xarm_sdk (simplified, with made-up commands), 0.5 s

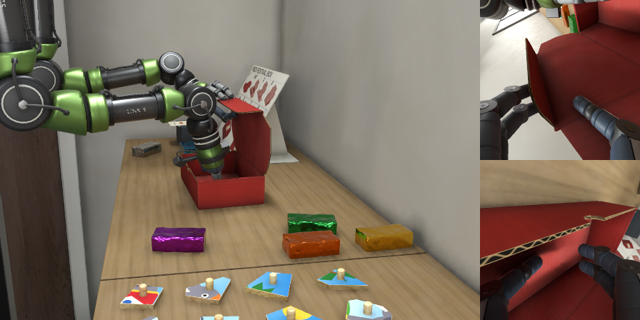R 473 -16 38, 15 70 -70, -24 71 66, 46, tips 0 -32 146, 12 32 147, -12 32 147. L 533 91 196, 51 -85 -12, 39 36 -85, 42, tips 0 26 144, 12 -39 147, -12 -29 146. Base. Camera 319 -1171 394, 18 95 -26, 98 -19 0
right.set_servo_cartesian([473.0, -16.3, 38.4, 136.8, 16.1, -176.0])
right.set_gripper_position(311)
right.move_thumb(0.0, -31.5, 145.5)
right.move_index(11.5, 31.6, 146.8)
right.move_middle(-11.5, 31.7, 146.8)
left.set_servo_cartesian([532.6, 90.7, 195.5, -98.3, 30.7, -153.4])
left.set_gripper_position(286)
left.move_thumb(0.0, 25.7, 143.9)
left.move_index(11.5, -38.6, 146.9)
left.move_middle(-11.5, -29.0, 146.1)
base.move(0.0, 0.0, 0.0)

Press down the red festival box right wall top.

right.set_servo_cartesian([470.0, -18.1, 28.0, 136.9, 15.0, -176.0])
right.set_gripper_position(542)
right.move_thumb(0.0, -65.3, 144.2)
right.move_index(11.5, 31.5, 146.7)
right.move_middle(-11.5, 31.6, 146.7)
left.set_servo_cartesian([525.4, 86.9, 147.8, -105.7, 15.9, -151.6])
left.set_gripper_position(402)
left.move_thumb(0.0, 39.7, 145.8)
left.move_index(11.5, -33.7, 146.1)
left.move_middle(-11.5, -37.1, 147.0)
base.move(-0.1, 0.0, 0.0)
